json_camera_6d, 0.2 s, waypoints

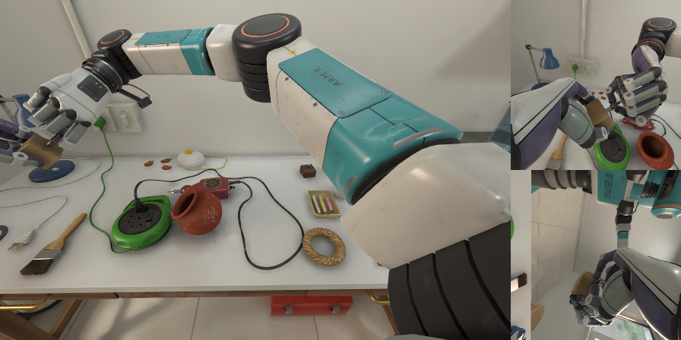R -359 -50 351, -75 66 -1, 45 50 -74, 0, tips 18 35 103, 24 55 103, 6 34 82, -8 30 74, -17 31 66. L -379 -32 353, 64 38 67, 44 53 -72, 39, tips 15 -18 122, 21 -73 123, 4 -72 123, -12 -65 119, -28 -67 108. Camera 1201, 0 -82 -57
{"right": {"position": [-0.359, -0.050, 0.351], "rotation": [0.486, 0.556, 0.674, 0.449, 0.503, -0.738], "gripper": 0.000, "thumb": [0.018, 0.035, 0.103], "index": [0.024, 0.055, 0.103], "middle": [0.006, 0.034, 0.082], "ring": [-0.008, 0.030, 0.074], "little": [-0.017, 0.031, 0.066]}, "left": {"position": [-0.379, -0.032, 0.353], "rotation": [0.633, -0.755, -0.170, 0.440, 0.532, -0.724], "gripper": 0.039, "thumb": [0.015, -0.018, 0.122], "index": [0.021, -0.073, 0.123], "middle": [0.004, -0.072, 0.123], "ring": [-0.012, -0.065, 0.119], "little": [-0.028, -0.067, 0.108]}}

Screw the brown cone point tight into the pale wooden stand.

{"right": {"position": [-0.359, -0.050, 0.351], "rotation": [0.485, 0.556, 0.675, 0.445, 0.507, -0.738], "gripper": 0.000, "thumb": [0.019, 0.042, 0.099], "index": [0.022, 0.044, 0.096], "middle": [0.007, 0.032, 0.076], "ring": [-0.008, 0.029, 0.068], "little": [-0.016, 0.030, 0.059]}, "left": {"position": [-0.380, -0.032, 0.353], "rotation": [0.632, -0.755, -0.173, 0.440, 0.534, -0.722], "gripper": 0.025, "thumb": [0.019, -0.056, 0.108], "index": [0.021, -0.049, 0.117], "middle": [0.005, -0.057, 0.118], "ring": [-0.012, -0.065, 0.119], "little": [-0.028, -0.066, 0.108]}}
